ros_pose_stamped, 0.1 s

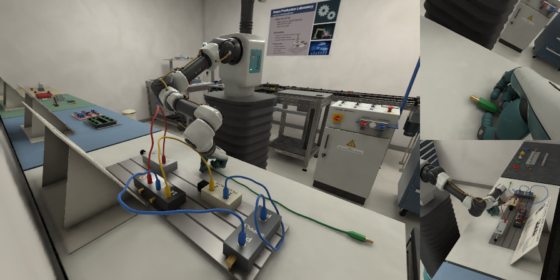R 245 -435 -2, -23 -1 -97, -12 99 1, 12, tips 17 28 106, 17 67 108, 6 43 74, -10 40 67, -21 40 59. Base. Camera 752 -835 385, -72 57 -38, 62 78 0
pose: {position: {x: 0.2451, y: -0.4351, z: -0.0020}, orientation: {x: 0.063, y: -0.991, z: 0.000, w: 0.114}}
gripper: {position: 0.0121}
thumb: {thumb_x: 0.0173, thumb_y: 0.0278, thumb_z: 0.1065}
index: {index_x: 0.0173, index_y: 0.0666, index_z: 0.1076}
middle: {middle_x: 0.0062, middle_y: 0.0432, middle_z: 0.0741}
ring: {ring_x: -0.0102, ring_y: 0.0401, ring_z: 0.0666}
little: {little_x: -0.0215, little_y: 0.0395, little_z: 0.0592}
base: {forward: 0.0000, left: 0.0000, turn_left: 0.000}

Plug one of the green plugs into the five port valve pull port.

pose: {position: {x: 0.2455, y: -0.4353, z: -0.0046}, orientation: {x: 0.063, y: -0.991, z: 0.001, w: 0.114}}
gripper: {position: 0.0123}
thumb: {thumb_x: 0.0173, thumb_y: 0.0277, thumb_z: 0.1065}
index: {index_x: 0.0174, index_y: 0.0668, index_z: 0.1075}
middle: {middle_x: 0.0062, middle_y: 0.0438, middle_z: 0.0735}
ring: {ring_x: -0.0099, ring_y: 0.0401, ring_z: 0.0668}
little: {little_x: -0.0213, little_y: 0.0395, little_z: 0.0592}
base: {forward: -0.0001, left: 0.0000, turn_left: 0.000}
